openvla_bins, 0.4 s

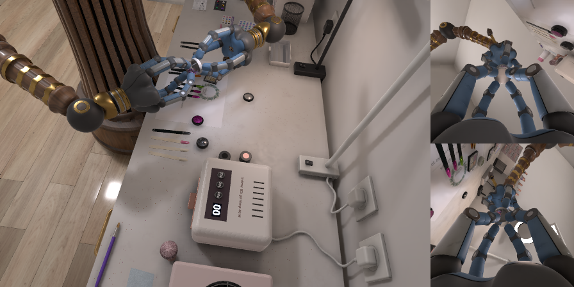R -86 -201 761, 79 -48 38, 20 -39 -90, 22, tips 0 -20 176, 21 0 177, -1 21 177, -23 0 177. L -38 -230 784, -79 49 -36, 11 70 71, 26, tips 0 23 177, 25 -1 178, 0 -23 177, -25 0 177. Camera 1442, 7 -54 -84

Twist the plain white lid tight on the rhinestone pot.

130 127 129 128 128 128 26 128 128 128 128 128 128 128 128 128 128 128 128 128 128 128 128 127 128 15 128 128 128 128 128 128 128 128 128 128 128 128
